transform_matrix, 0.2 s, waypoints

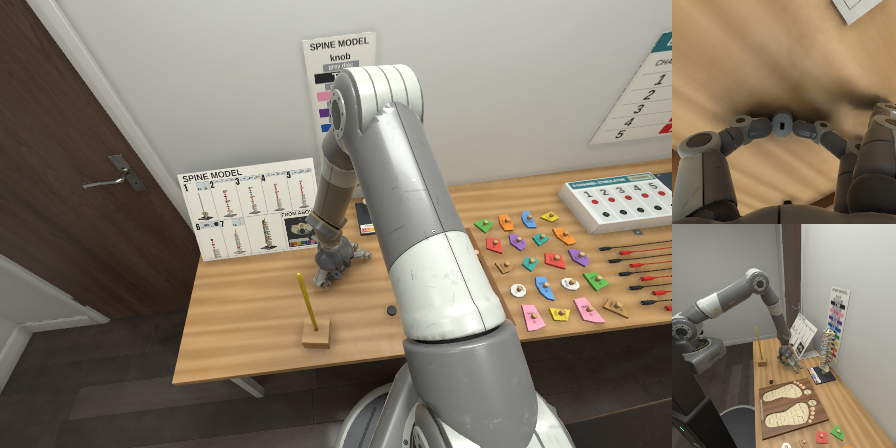R 446 -329 4, -1 -2 -100, -28 -96 2, 23, tips 0 -26 157, 30 117 163, 0 20 159, -30 117 163. Base. Camera 156 71 858, 35 -53 -77, -88 -47 -8
matrix: 0.960 -0.281 -0.007 0.446 -0.282 -0.959 -0.016 -0.329 -0.002 0.018 -1.000 0.004; gripper: 0.023; thumb: 0.000 -0.026 0.157; index: 0.030 0.117 0.163; middle: 0.000 0.020 0.159; ring: -0.030 0.117 0.163
base: 0.000 0.000 0.000

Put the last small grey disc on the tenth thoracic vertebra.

matrix: 0.960 -0.281 -0.007 0.446 -0.281 -0.960 -0.015 -0.329 -0.003 0.016 -1.000 0.006; gripper: 0.007; thumb: 0.000 -0.023 0.156; index: 0.030 0.110 0.168; middle: 0.000 0.016 0.158; ring: -0.030 0.109 0.168
